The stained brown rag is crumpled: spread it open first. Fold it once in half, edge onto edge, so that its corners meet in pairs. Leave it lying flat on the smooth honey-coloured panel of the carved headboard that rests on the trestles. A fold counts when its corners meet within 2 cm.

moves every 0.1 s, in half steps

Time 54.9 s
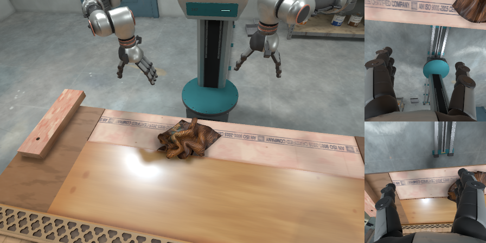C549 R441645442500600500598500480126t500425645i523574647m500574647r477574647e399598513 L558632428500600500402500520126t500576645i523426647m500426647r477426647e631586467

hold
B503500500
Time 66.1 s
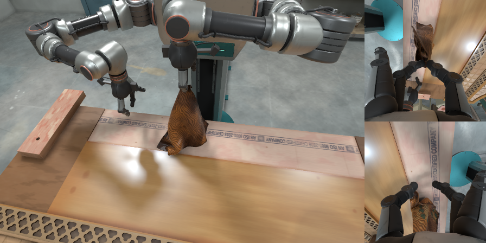C549 R436657408500600500524500597029t500475645i523601631m500522646r477601631e364604450 L490610387500600500494500400001t500511644i523415643m500493646r477414641e571570376

R500500500 L478404495500464500500e480414535
R498500502500500500500 L480406495500464500500r500503502e480424537
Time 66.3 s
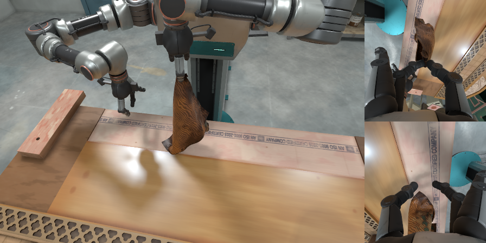C549 R436657408500600500524500597029t500475645i523601631m500522646r477601631e364603450 L488600387500600500508500400001t500511644i523416643m500493646r477417643e568561380

L482414495500466500500e482428541
L486434495500474500500r500501500e486444533
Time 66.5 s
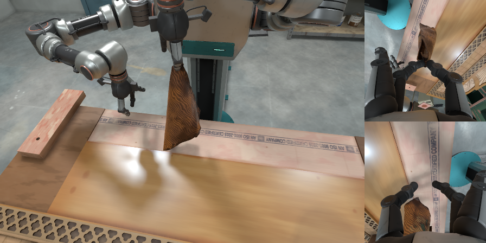C549 R435657409500600500524500597029t500475645i523601631m500522646r477601631e364604450 L486590386500600500521500402001t500511644i523416643m500493646r477418644e566553384

L492458496498484500500r500499499e489470519
R502500498 L496482498r500499499e496488508
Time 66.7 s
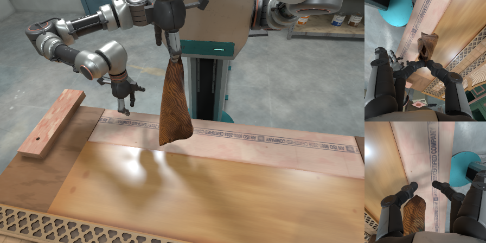C549 R435657409500600500524500597029t500475645i523601631m500522646r477601631e364603450 L485585386500600500527500404001t500511644i523416643m500493646r477419644e565549386

Lr500501500
Lr500503501
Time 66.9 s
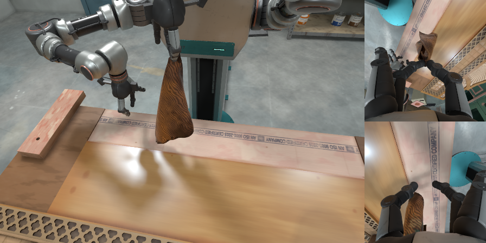C549 R436657408500600500524500597029t500475645i523601631m500522646r477601631e364603450 L484584386500600500528500404001t500511644i523416643m500493646r477418644e564549387

hold
Lr500503501
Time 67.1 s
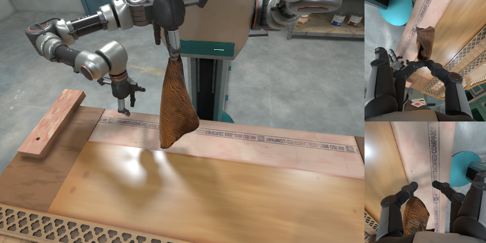C549 R436657408500600500524500597029t500475645i523601631m500522646r477601631e364603450 L484584386500600500528500404001t500511644i523416643m500493646r477421644e564549387

hold
L504508498
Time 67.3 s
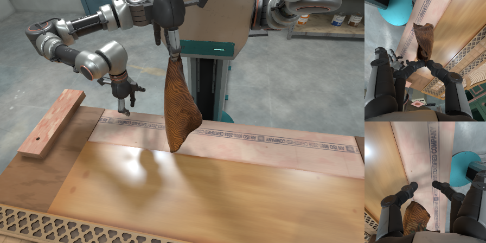C549 R436657408500600500524500597029t500475645i523601631m500522646r477601631e364603450 L484584386500600500528500404001t500511644i523416643m500493646r477422645e564549387

L508520494
L517542487
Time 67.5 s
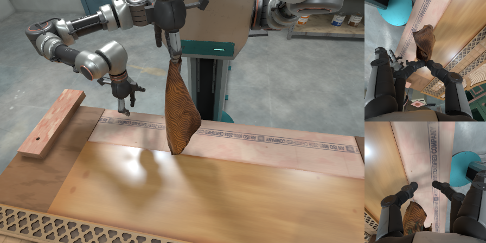C549 R436657408500600500524500597029t500475645i523601631m500522646r477601631e364603450 L485586385500600500528500404001t500511644i523416643m500493646r477423645e566550386

L531564480
L543578479
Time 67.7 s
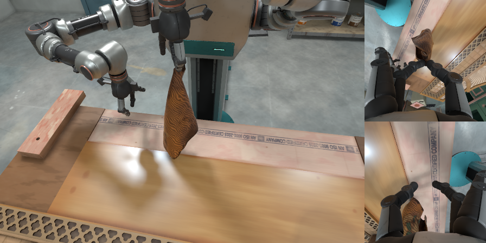C549 R436657408500600500524500597029t500475645i523601631m500522646r477601631e364603450 L488593383500600499528499404001t500511644i523416643m500493646r477423645e569553383

R500500500 L555584483
L565580486
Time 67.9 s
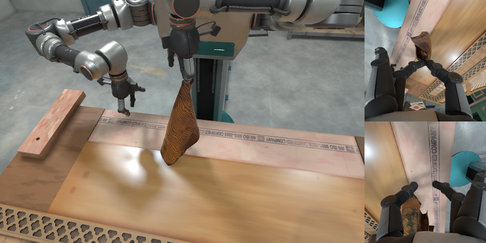C549 R436657408500600500524500597029t500475645i523601631m500522646r477601631e364603450 L494603381500600499528499404001t500511644i523416643m500493646r477423645e576558381

L573572488
L579562487
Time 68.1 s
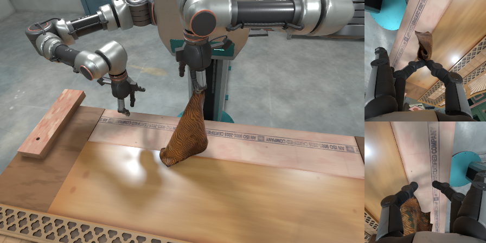C549 R436657408500600500524500597029t500475645i523601631m500522646r477601631e364603450 L502611380500600499528499404001t500511644i523416643m500493646r477423645e585563379

L587552485
R502500500 L593546484
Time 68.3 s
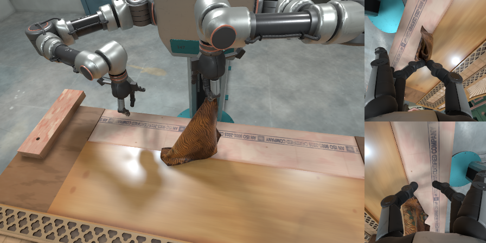C549 R436657408500600500524500597029t500475645i523601631m500522646r477601631e364603450 L511617378500600499528499404001t500511644i523416643m500493646r477423645e594567379

L595544484
R516504499500502500500 L591546487
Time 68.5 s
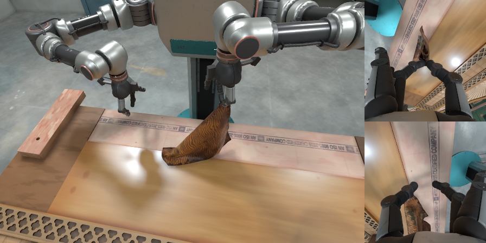C549 R436657408500600500524500597029t500475645i523601631m500522646r477601631e364603450 L522622376500600499528500404001t500511644i523416643m500493646r477423645e605571380

R536512496500506500500 L587552489e584532525
R562520492500510500500 L583558489502502500500
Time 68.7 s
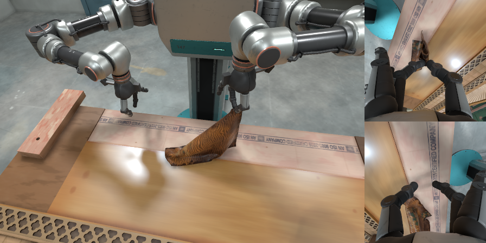C549 R439658408500600500526500597029t500475645i523601631m500522646r477601631e366604446 L531627375500600499527499404001t500511644i523416643m500493646r477423645e614575383

R584524491500512500500 L582564491502504500500
R598528490500514500500 L580566493500504498500
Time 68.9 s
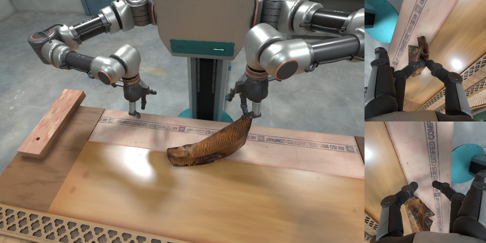C549 R448661407500600500530500595029t500475645i523601631m500522646r477601631e371606438 L540634374499600500526500403001t500511644i523416643m500493646r477423645e623579386

R601530488500516500500 L578568493500504498500
R600528490500516500500 L576566494500506500500
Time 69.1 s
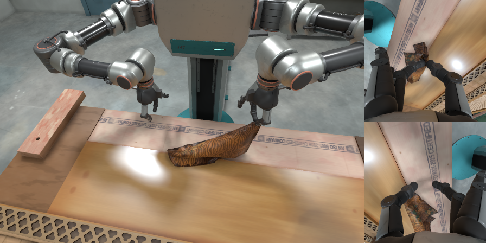C549 R459664406500600500536500593029t500475645i523601631m500522646r477601631e380609428 L549642373500600500524500403001t500511644i523416643m500493646r477423645e630584390

R596528490500514500500 L574564494
R580522491500512498500 L562552496500504500500
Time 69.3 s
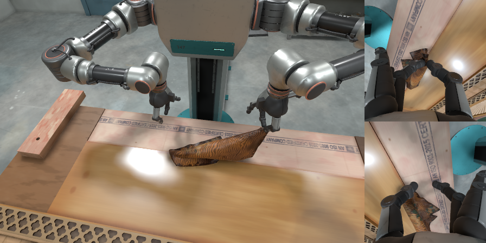C549 R470667404499600500541500591029t500475645i523601631m500522646r477601631e389611419 L557649372500600500523500403001t500511644i523416643m500493646r477423645e637589395

R554516495500508498500 L542536498
R528510498 L520520499
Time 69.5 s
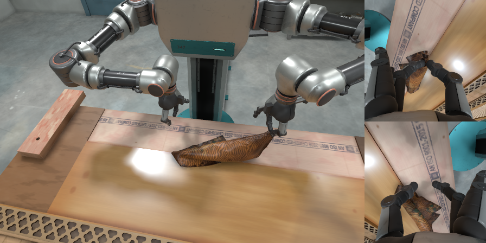C549 R477669404499600501544500590029t500475645i523601631m500522646r477601631e395613415 L562653372499600500521501402001t500511644i523416643m500493646r477423645e641591398

R510504497 L508508500
hold
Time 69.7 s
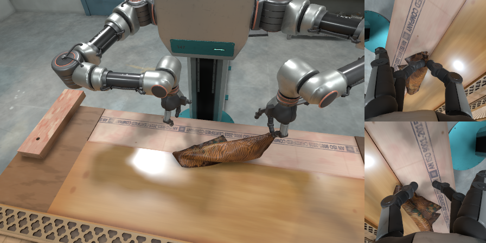C549 R478669404500600501545500589029t500475645i523601631m500522646r477601631e396614414 L563655372500600500521500402001t500511644i523416643m500493646r477423645e642592399

R500500500
hold
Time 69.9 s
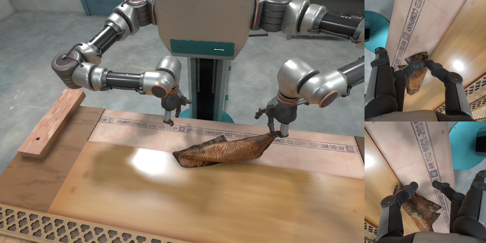C549 R478669403500600500545500590029t500475645i523601631m500522646r477601631e396614414 L563655372500600500521500402001t500511644i523416643m500493646r477423645e642592399

R502500500500502500500
R512502497500506500500
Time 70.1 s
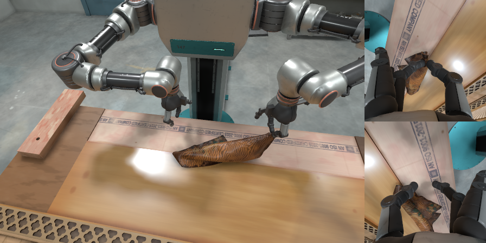C549 R479669403500600500546500589029t500475645i523601631m500522646r477601631e396614414 L563654372500600500521500402001t500511644i523416643m500493646r477423645e642592399

R526508492500512500500e523498485
R545514487500522500500
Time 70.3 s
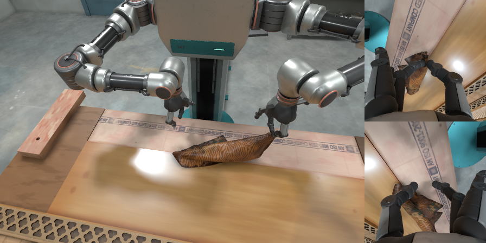C549 R482671402500600500551500586029t500475645i523601631m500522646r477601631e399614413 L563654372500600500521500402001t500511644i523416643m500493646r477423645e642592399

R563516484498530500500
R573518482500534500500
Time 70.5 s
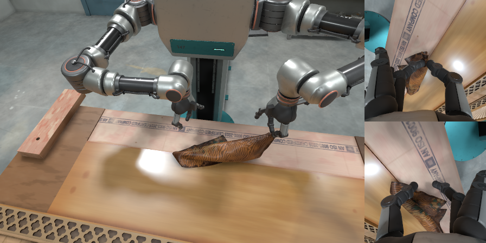C549 R490672400500600500561500579029t500475645i523601631m500522646r477601631e405615409 L563654372500600500521500402001t500511644i523416643m500493646r477423645e642592399

R575520480500534500500
R575522480498534500500
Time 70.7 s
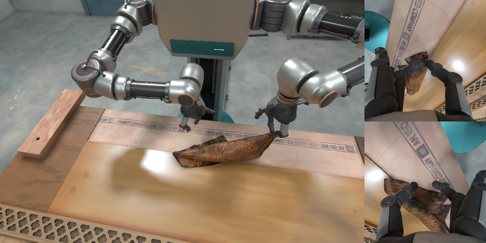C549 R498675398499600500571500571029t500475645i523601631m500522646r477601631e413617406 L563654372500600500521500402001t500511644i523416643m500493646r477423645e642592399

R575520482498536498500
R577520481500536498500
